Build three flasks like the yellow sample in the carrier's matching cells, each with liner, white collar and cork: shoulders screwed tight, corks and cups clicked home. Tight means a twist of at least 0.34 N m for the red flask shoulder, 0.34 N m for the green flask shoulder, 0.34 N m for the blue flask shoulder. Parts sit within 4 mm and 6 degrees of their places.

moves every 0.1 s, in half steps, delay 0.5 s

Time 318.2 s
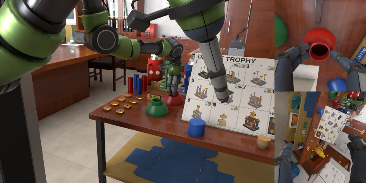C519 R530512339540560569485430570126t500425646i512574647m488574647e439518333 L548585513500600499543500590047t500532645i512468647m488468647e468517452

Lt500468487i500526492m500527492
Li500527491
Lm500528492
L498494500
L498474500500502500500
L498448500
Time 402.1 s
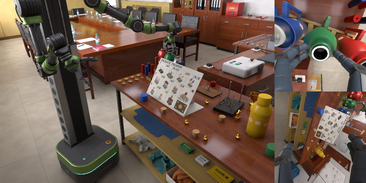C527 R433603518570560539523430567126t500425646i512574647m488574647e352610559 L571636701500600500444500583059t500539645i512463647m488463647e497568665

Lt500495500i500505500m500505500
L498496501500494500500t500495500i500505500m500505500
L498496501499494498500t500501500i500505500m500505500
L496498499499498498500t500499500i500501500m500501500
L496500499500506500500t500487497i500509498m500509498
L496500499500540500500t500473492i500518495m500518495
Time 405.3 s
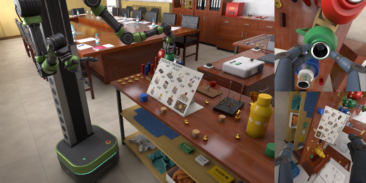C527 R433603518570560539523430567126t500425646i512574647m488574647e352610559 L571636701499600500575500566041t500530644i512469647m488475646e476590663

L496488499500496500500t500502500i500498500m500497500
L493462496499496498500t500503500i500497500m500496500
L485438492499492498500t500508500i500493500m500488500
L464436477500480500500t500515501i500488500m500481500
L443454462500466500500t500511501i500490500m500485500
L428478452500456500500t500506501i500494500m500492500
L420492448500452500500
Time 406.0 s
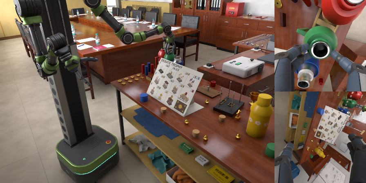C527 R433603518570560539523430567126t500425646i512574647m488574647e352610559 L571636701499600500574501567046t500533644i512467647m488473646e476590663

L418500449501450502500
L421504452501452502500
L437520462499462502500
L455532474499474502500
L475530486
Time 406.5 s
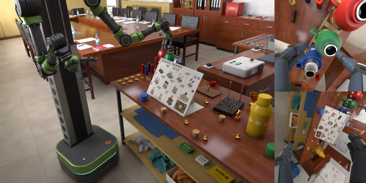C527 R433603518570560539523430567126t500425646i512574647m488574647e352610559 L562627695500600500560500580073t500546645i512456647m488456646e472594660

L488520493
L495506497500498500500
hold
hold
hold
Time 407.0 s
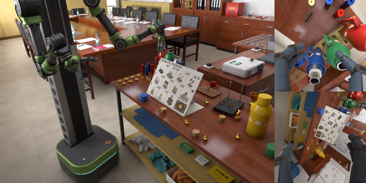C527 R433603518570560539523430567126t500425646i512574647m488574647e352610559 L550630687500600500536500593073t500546645i512456647m488456646e463600654

B502499501
L498498501 B507497502
B514494505
B522490508
B530487511
B537484513
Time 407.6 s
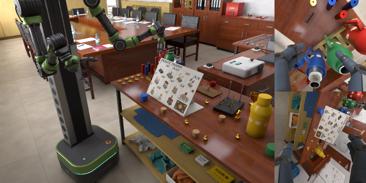C527 R433603518570560539523430567126t500425646i512574647m488574647e352610559 L549632687499600500535501594073t500546645i512456647m488456646e462600654

B543481516
B549478518
B554476520
B558475521
B561474522
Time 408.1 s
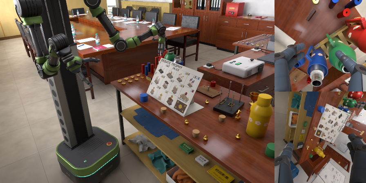C527 R439603512569560540521430568126t500425646i512574647m488574647e357610550 L551632683500600499533501594073t500546645i512456647m488456646e465600647

B564473523
B565472524
B565472524
B565472524
B564472523
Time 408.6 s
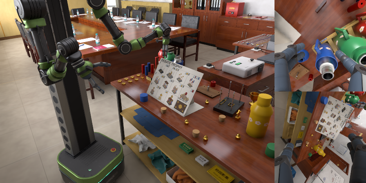C527 R457603491566560545517430569126t500425646i512574647m488574647e373610524 L558632669499600500527501596073t500546645i512456647m488456646e474600628

B561473522
B557475521
B553477520
B548479518
B542482515
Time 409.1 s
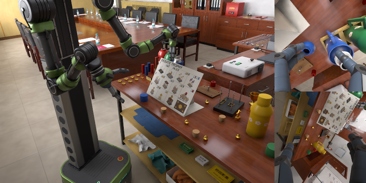C527 R483603466562560550511430570126t500425646i512574647m488574647e396610492 L569632652499600500518500598073t500546645i512456647m488456646e489600605

B536485513
B529487510
B521490508
B513494505
hold
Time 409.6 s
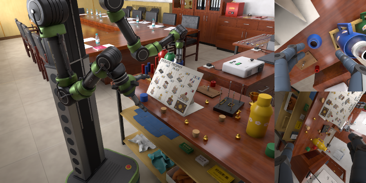C527 R507603446558560555506430571126t500425646i512574647m488574647e418610466 L579632638499600500511500599073t500546645i512456647m488456646e502600585

hold
hold
L500508500500496500500 B500500500
L505518494500492500500
L508536491500484500500
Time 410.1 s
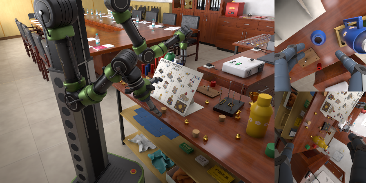C527 R520603438556560557503430571126t500425646i512574647m488574647e430610455 L585632631499600500508500600073t500546645i512456647m488456646e509600577

L508550493500478500500
L511570495500470500500
L511584495502462499500
L515594494502458499500
L516598491502458499500
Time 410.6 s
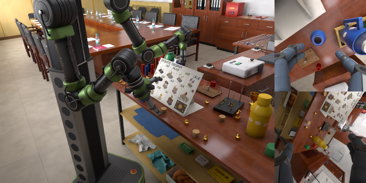C527 R519603438557560557503430571126t500425646i512574647m488574647e430610454 L584633632499600499506501600073t500546645i512456647m488456646e510600576

L516600491501460498500
L514596492501464498500
L508584493501474498500
L503564495500484500500
L499538498
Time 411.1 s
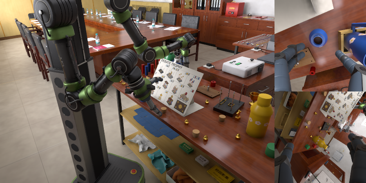C527 R519603438557560557503430571126t500425646i512574647m488574647e430610454 L587647631499600500485500599073t500546645i512456647m488456646e513599576

L498518499
L498504499
hold
hold
L499512496t500496500i500504500m500505500
